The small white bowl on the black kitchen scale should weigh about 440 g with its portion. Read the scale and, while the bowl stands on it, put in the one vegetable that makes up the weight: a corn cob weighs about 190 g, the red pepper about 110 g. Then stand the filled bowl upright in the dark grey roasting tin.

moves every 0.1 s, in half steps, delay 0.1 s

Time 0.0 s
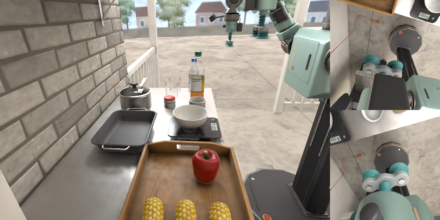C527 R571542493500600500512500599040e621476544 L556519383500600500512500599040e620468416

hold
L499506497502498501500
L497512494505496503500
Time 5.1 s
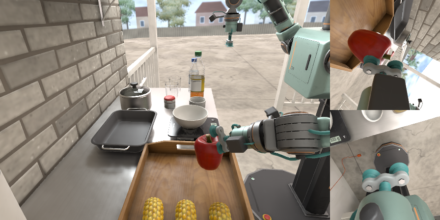C527 R571542493500600501512499599040e621477544 L528579359438547562466412534000e613509350

L500498500506500505500
hold
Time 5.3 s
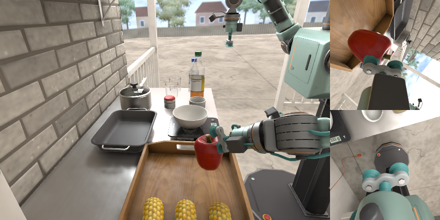C527 R571542493500600501512500599040e621477544 L528579359438547563467412533000e613509350

hold
L501500503504500505500
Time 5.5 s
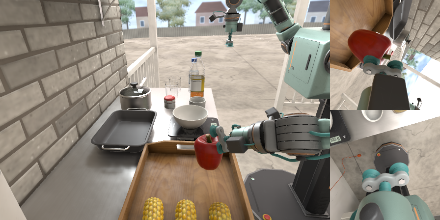C527 R571542493500600501512500599040e621477544 L528579359438546563467411533000e613509350

L501500503
L501494507504500505500
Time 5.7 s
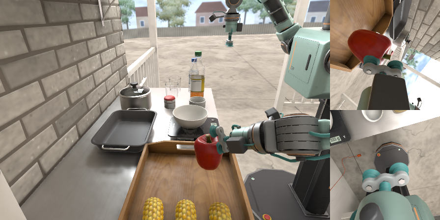C527 R571542493500600501512499599040e621477544 L528579359437546563467411532000e613509350

L499488515
L497476532504498505500
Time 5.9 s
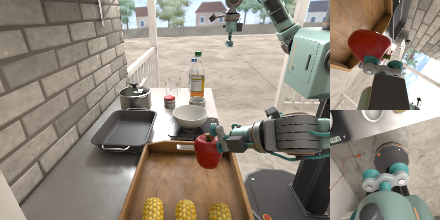C527 R571542493500600501512499599040e621477544 L528578360437546563468411532000e613508351

L497460553
L498454569503498504500
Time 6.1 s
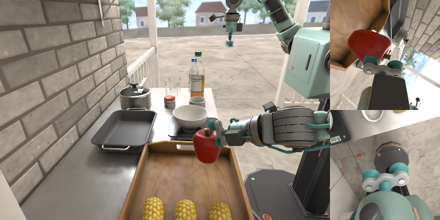C527 R571542493500600501512499599040e621477544 L527574366436545563468411532000e613503354

L498460578503498504500
L494472585504498505500
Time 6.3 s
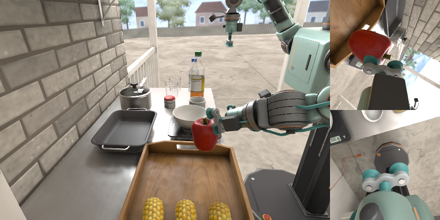C527 R571542493500600501512499599040e621477544 L527570374436546562467411532000e613497359

L494486589504498505500
L495496592504496502500
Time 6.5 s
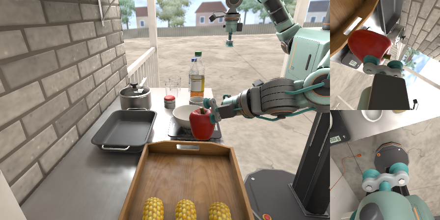C527 R571542493500600501512499599040e621477544 L526568385435545561467411531000e612493364

L494498594
L496498595504498505500e478474556
